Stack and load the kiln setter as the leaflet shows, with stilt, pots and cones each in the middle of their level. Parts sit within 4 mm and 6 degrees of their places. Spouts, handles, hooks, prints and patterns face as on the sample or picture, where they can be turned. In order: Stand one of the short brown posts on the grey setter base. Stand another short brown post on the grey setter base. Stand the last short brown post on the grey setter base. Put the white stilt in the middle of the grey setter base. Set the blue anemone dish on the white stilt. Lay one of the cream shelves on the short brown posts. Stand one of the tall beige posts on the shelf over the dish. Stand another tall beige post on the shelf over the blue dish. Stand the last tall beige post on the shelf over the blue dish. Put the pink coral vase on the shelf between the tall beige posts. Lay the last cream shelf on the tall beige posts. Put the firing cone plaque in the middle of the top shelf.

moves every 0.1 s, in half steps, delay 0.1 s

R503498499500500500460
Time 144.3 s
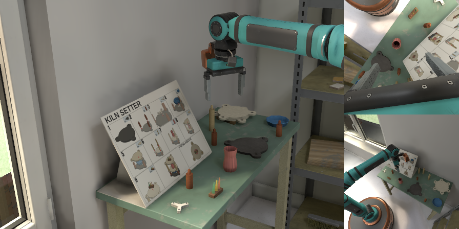C522 R539629600500600500407500462110

R502506505504498502460
R502520519507496503460
R502540537514494507463
R504560557520490510500
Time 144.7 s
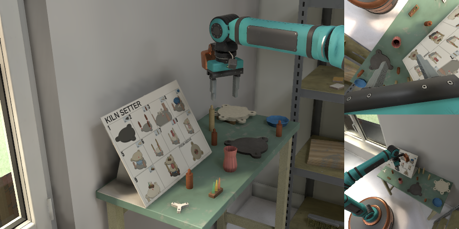C522 R539632602499600503408500461059

R503574572525488512500
R503582581529486514500
R504586584531484515500
R502588583532484517500
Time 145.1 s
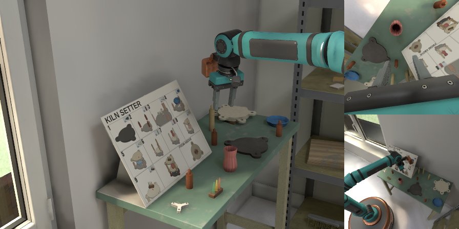C522 R539645615491598517411500454052

R501588585532484517500
R501588585531484519500
R501586585529484518500
R502586583528484520500
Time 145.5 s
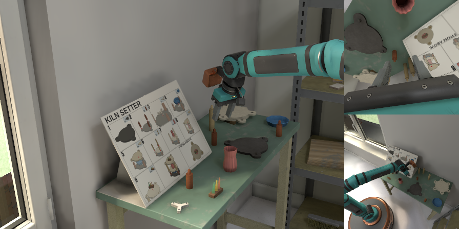C522 R539662630478592533417500445052

R500586582528486520500
R499584580526486519500
R497576572523488518500
R497566561518490513500
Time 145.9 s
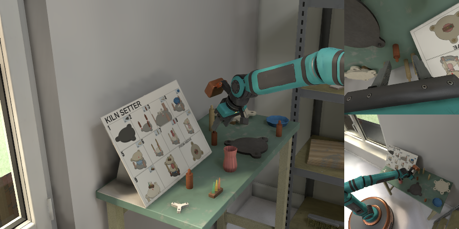C522 R539677645464582544422500437052

R496550545514494511500
R497536530510496507500
R496520518
hold
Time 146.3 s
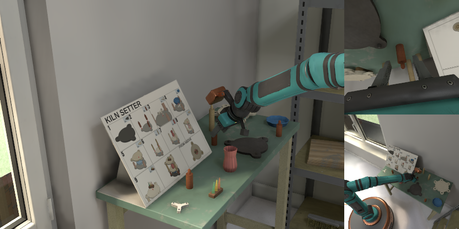C522 R538686653457576548425500434052

hold
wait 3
R501496498
R500494496
hold
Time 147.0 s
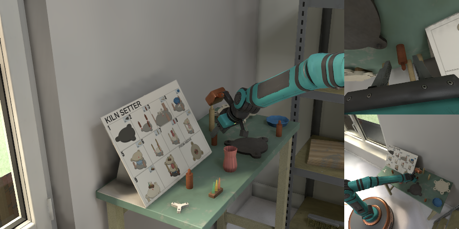C522 R538687653457576549425500434052

hold
hold
R500500500
R495512506
R489524514
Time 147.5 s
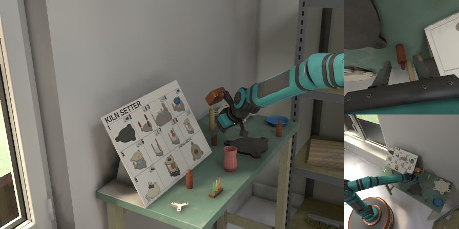C522 R538687653457576549425500434052

R483534521
R480536524
R484530519
R488522512
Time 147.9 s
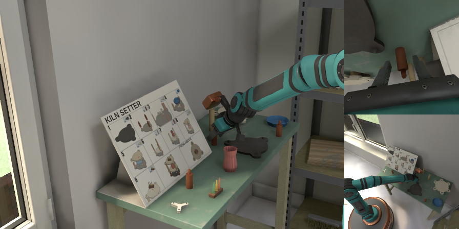C522 R535693657457576549425500434052

R495510506
hold
hold
hold
R501498498500500500460
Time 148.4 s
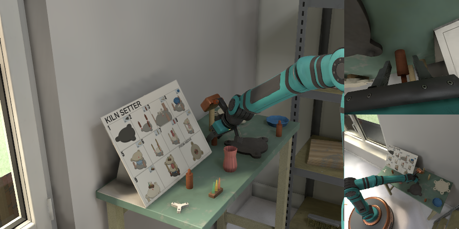C522 R533695658457576549425500434052

R501498498500500500460
R501498498500500500460
R501498498500500500472
hold
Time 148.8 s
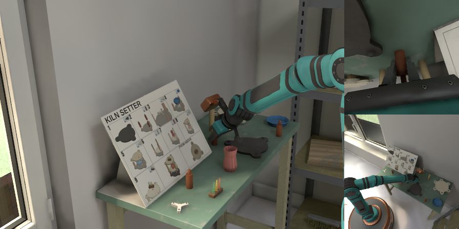C522 R533695658457576549425500434022

hold
R501488498
R500474500
R504448500
R512426499
R529416499499504502500
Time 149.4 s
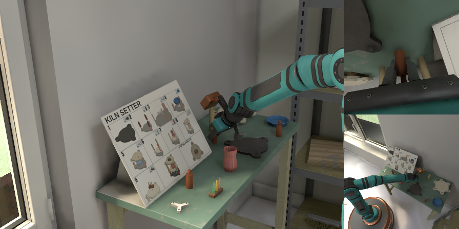C522 R533692659457576549425500434022

R555424500499508502500
R571450501502510501500
R571482501502510501500
R554508499501508498500
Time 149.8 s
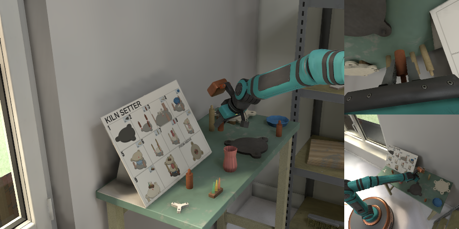C522 R541679659458576550423499437022

R531522500
R513518500
hold
hold
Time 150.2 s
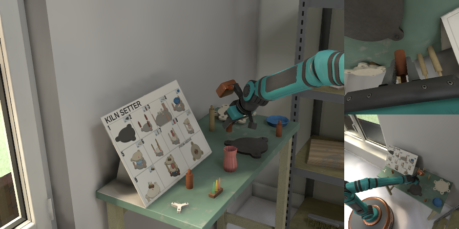C522 R548681659461576552420500439022

hold
R501514498
R499528497
R499540497502500501500
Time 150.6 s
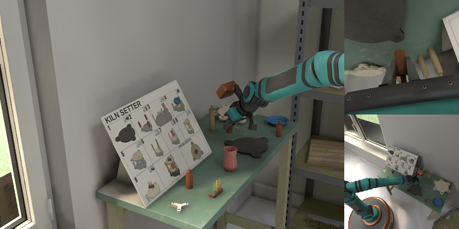C522 R548684659461576552420500439022

R499538497
R502532496
R501528498
R501520498
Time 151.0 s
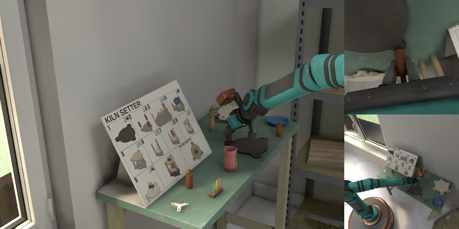C522 R548691658461576552420500440022

R501516498
R501508498
R501502498500500500526
hold
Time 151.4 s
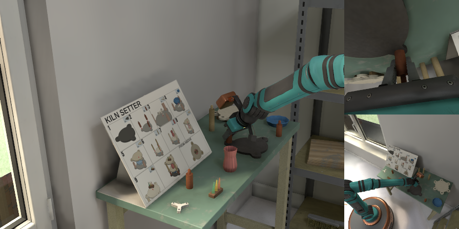C522 R548693658461576552420500439024

hold
hold
R502496496
R508484488
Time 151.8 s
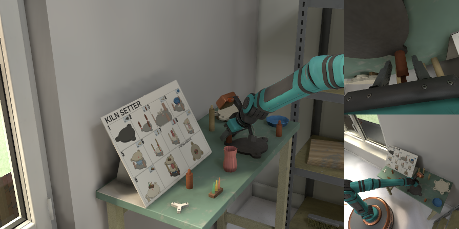C522 R548693658461576552420500439048

R517466479
R523436471
R522416464500500500504
R499416442500498500500
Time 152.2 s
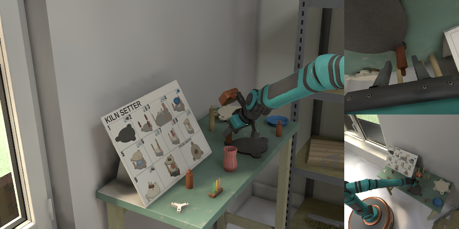C522 R551687655461576552420500439049

R475432419500496500500
R456454399498494499500
R448470391498492499500
R446482385498490499500
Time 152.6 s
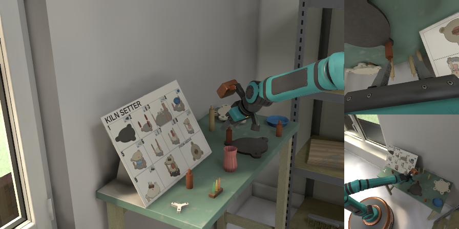C522 R545675638459576551422500437052

R446484385497490501500
R445488383497492501500
R445488383498492499500
R445490383498492499500
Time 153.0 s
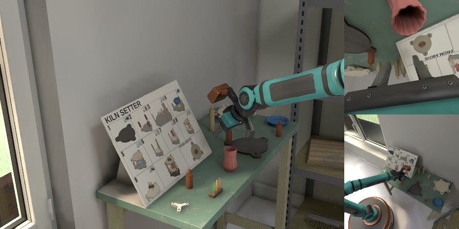C522 R537673620457577548425500434052

R447490384498490499500
R447492384497490501500
R445496383497492501500
R443502384497492501500
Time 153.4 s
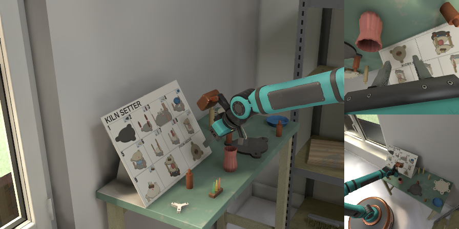C522 R527672599455577545429500430052

R444510386498492499500
R446528392498490499500
R448544404498492499500
R457558428497494501500
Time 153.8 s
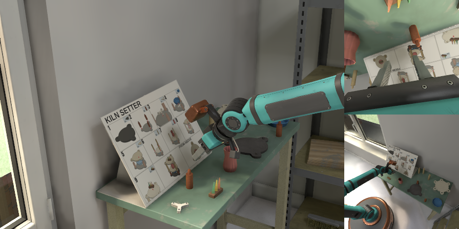C522 R517675580454578543432500427052

R469564454497496501500
R481556475
R490540489
R497522496
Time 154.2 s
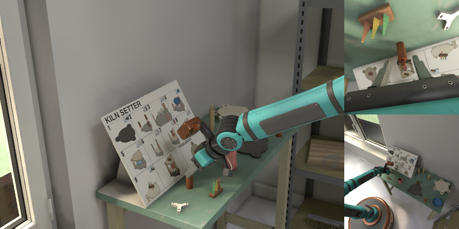C522 R512685572453578541434500425052

hold
hold
hold
R495510506
R487522514
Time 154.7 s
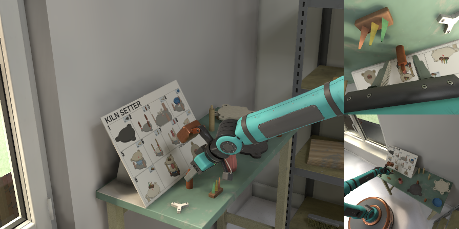C522 R511687572453578541434499425052

R481532517501498498500
R478532518
R482528514
R489520510
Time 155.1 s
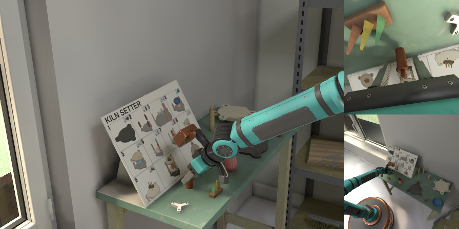C522 R508692575453578541434500425052

R495510506
hold
hold
hold
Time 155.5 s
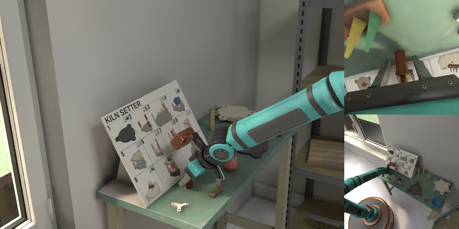C522 R506695576453578541434500424052

R501498498500500500460
R501498498500500500460
R501498498500500500460
R503496499500500500477
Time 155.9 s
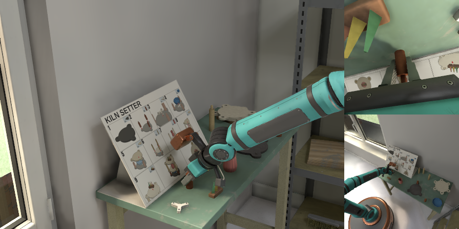C522 R506696576453578541434500424023

hold
hold
R501488498
R501470498
R517456502502502501500
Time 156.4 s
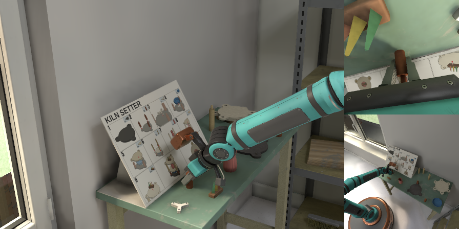C522 R506695576453578541434500424023

R544454506
R576462508500506500500
R601472511498508499500
R617480519498512499500
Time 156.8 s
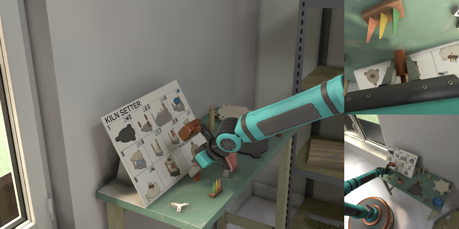C522 R515688577454578542433500426023

R624484524499512497500
R622484532499514497500
R620486540499514497500
R615486551501516498500
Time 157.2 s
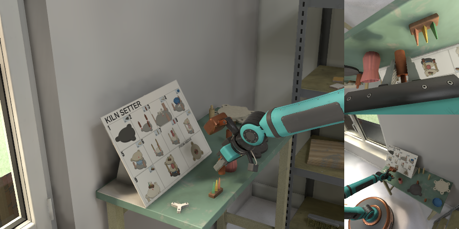C522 R536685582457579544428500431023

R610486562501516498500
R601488575501518498500
R593488589501520498500
R578492600503522499500
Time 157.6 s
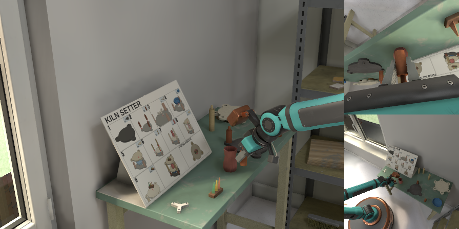C522 R555683593462579548421499438023

R567494610503522499500
R554494615504520500500
R540494619504520500500
R531494610504520500500
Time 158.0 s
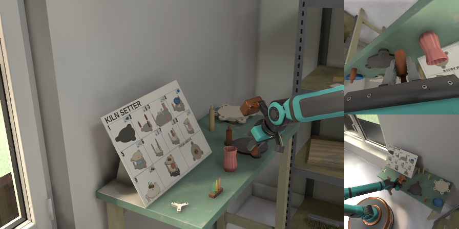C522 R567682613468578553414500449023

R526490597502518501500
R523494571500514500500
R518502546500510500500
R510506525
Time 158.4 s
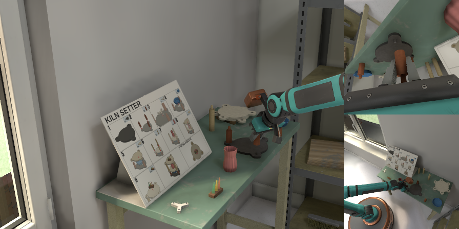C522 R571681629473578556410500457023

hold
R501500503
hold
hold
R501514498
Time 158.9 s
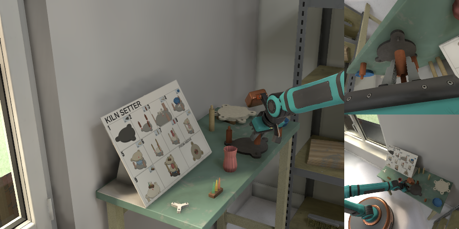C522 R572682631474578557409500459023

R499528497
R499538497503500499500
R498538499
R499534497
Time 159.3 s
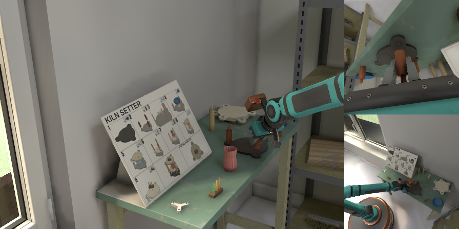C522 R572687631474578558409501459023

R501530498
R501522498
R501514498
R501508498
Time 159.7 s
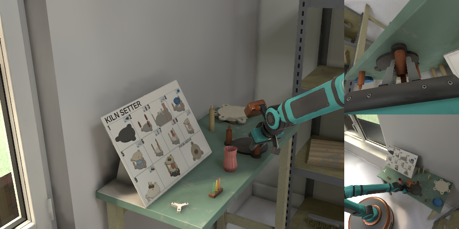C522 R572693631475577558409501459023

R501502498500500500526
hold
hold
hold
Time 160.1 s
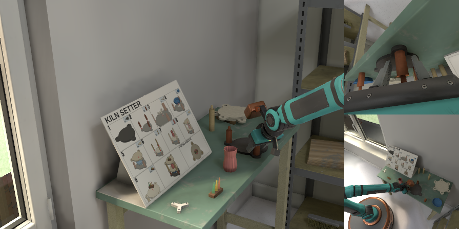C522 R572693631475578558409501459049

R502496496
R506482487
R511462477
R516428468
R518406471500502500504
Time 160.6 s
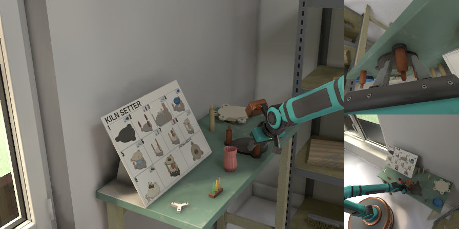C522 R573690629475577558409501459049

R530404503500506500500
R544422543500510500500
R559464580500514500500
R569498600502518501500
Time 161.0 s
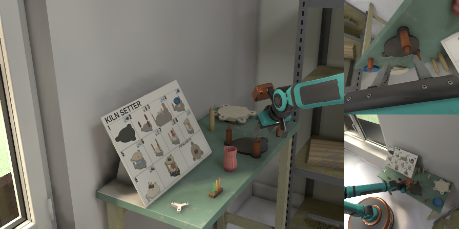C522 R579674631477578559407501463053

R576520605502520501500
R578530606502522501500
R576536605502520501500
R572540604503520499500
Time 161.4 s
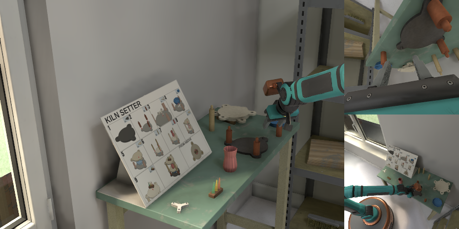C522 R592678650483577561403500474053

R562538592503518499500
R551534578503514499500
R533526556503510499500
R520522536
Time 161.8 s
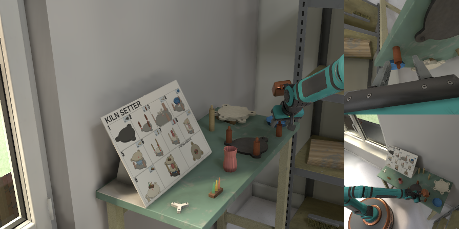C522 R603685666489577563401500483053

R508512520
hold
hold
hold
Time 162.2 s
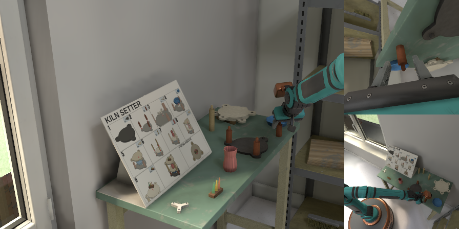C522 R604687670491577564401500485053

R498510508
R496522518
R496532527
R496532527
R496526522
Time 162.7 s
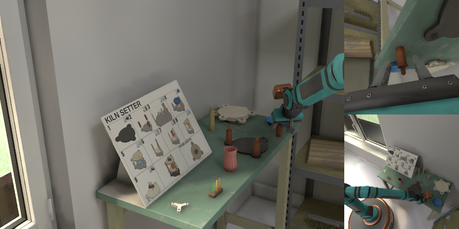C522 R604691673491577564401500485053

R497518516
R498508508
hold
hold
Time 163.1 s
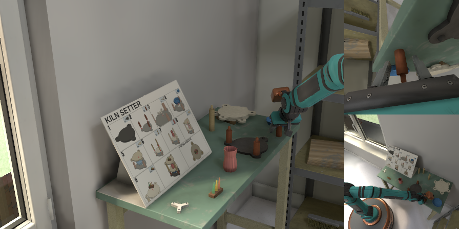C522 R603695677491577564401500485053

R501498498502500501460
R501498498502500501460
R501498498500500500463
hold
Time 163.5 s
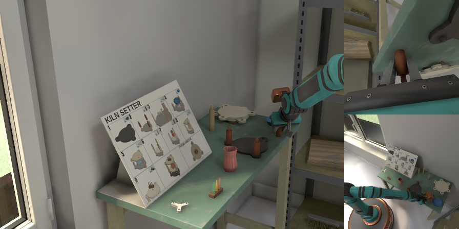C522 R603695677490576564401500485023

R498494499
R499480497
R497460496
R489436490500498500500
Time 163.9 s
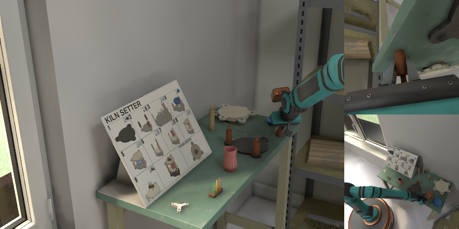C522 R603695677491576564401500485022

R475420483502496501500
R449430467502490501500
R430452453500486500500
R422478449500486500500
